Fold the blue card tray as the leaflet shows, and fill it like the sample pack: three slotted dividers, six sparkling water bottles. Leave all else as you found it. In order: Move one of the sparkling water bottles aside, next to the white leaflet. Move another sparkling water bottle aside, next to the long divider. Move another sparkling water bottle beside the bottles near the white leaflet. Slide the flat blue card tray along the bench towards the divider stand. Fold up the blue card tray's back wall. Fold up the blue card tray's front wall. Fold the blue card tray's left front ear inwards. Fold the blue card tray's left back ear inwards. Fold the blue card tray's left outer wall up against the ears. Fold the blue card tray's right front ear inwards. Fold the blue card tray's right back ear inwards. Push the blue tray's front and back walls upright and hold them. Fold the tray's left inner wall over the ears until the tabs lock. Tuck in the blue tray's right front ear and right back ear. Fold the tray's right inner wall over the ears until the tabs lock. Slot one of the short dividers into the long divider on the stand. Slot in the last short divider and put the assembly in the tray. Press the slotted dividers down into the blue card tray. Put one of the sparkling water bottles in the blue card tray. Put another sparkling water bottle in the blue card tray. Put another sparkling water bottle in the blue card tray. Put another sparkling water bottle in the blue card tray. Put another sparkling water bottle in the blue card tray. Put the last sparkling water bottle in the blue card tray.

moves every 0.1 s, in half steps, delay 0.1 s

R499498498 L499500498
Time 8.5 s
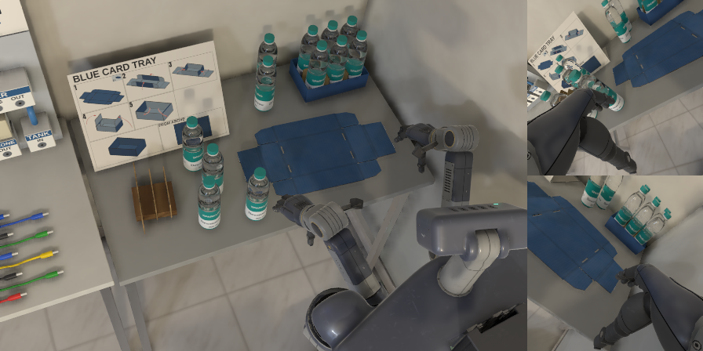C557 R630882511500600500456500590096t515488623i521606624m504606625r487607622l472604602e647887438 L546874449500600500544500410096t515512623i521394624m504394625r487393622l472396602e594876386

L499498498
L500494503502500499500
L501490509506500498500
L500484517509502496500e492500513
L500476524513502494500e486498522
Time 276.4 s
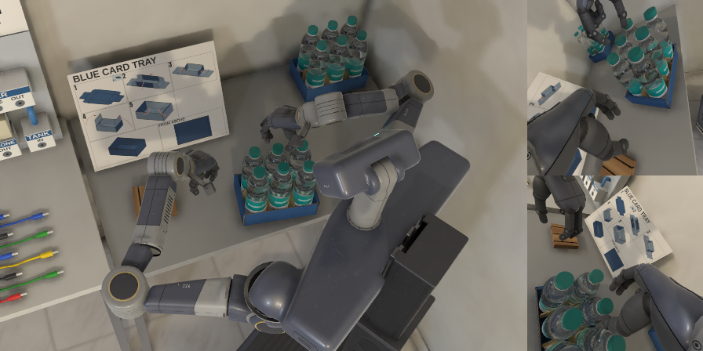C557 R532850498500600500416500555043t515517624i524576625m507576626r490541566l479540559e618826522 L483865473500600500443500418042t515482625i524425626m507425626r490460566l478461560e448822378

R500418497t500476499i500524499m500524499e480446507
R500428497t500481498i500518498m500519499e483454504
R500448497e496456498
R502466499e501466494
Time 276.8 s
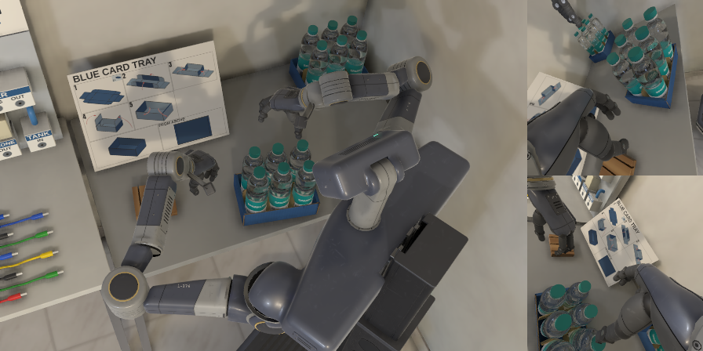C557 R532833498500600500416500555095t515492624i524602625m507602625r490541566l478539559e614813524 L483865473500600500443500418042t515482625i524425626m507425626r490460566l478461560e448822378

R502482499e500484497
hold
hold
hold
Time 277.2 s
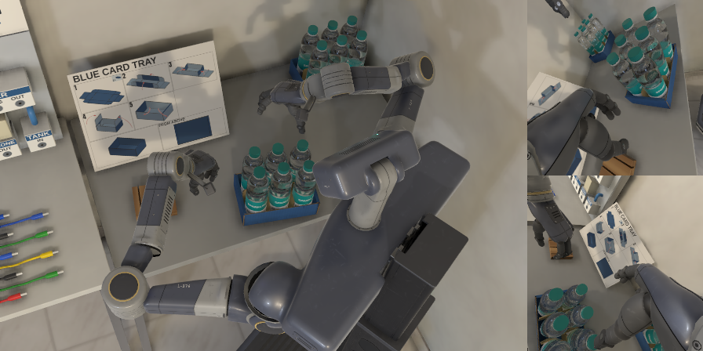C557 R532828498500600500416500555096t515488623i524605624m507606625r490541566l478539559e614809523 L483865473500600500443500418042t515482625i524425626m507425626r490460566l478461560e448822378

hold
hold
R502500499
hold
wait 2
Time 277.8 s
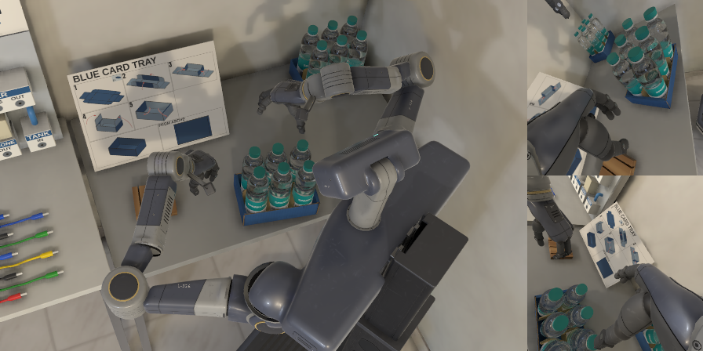C557 R532828498500600500416500555096t515488623i524605624m507606625r490541566l478539559e615809523 L483865473500600500443500418042t515482625i524425626m507425626r490460566l478461560e448822378

hold
hold
hold
hold
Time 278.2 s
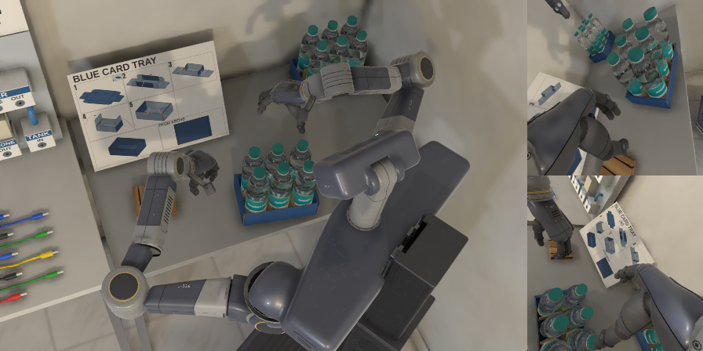C557 R532828498500600500416500555096t515488623i524605624m507606625r490541566l478539559e615809523 L483865473500600500443500418042t515482625i524425626m507425626r490460566l478461560e448822378

hold
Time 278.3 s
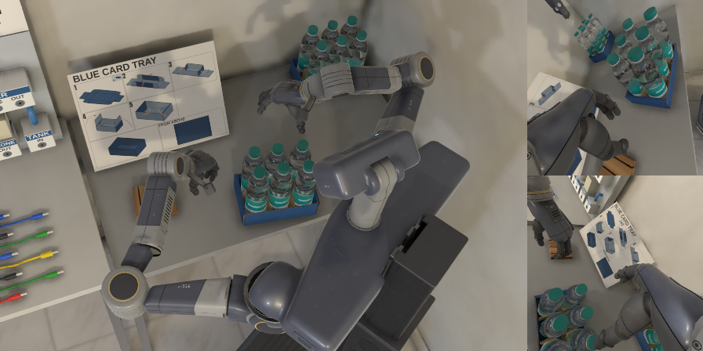C557 R532828498500600500416500555096t515488623i524605624m507606625r490541566l478539559e615809523 L483865473500600500443500418042t515482625i524425626m507425626r490460566l478461560e448822378

hold
hold
hold
hold
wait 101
done
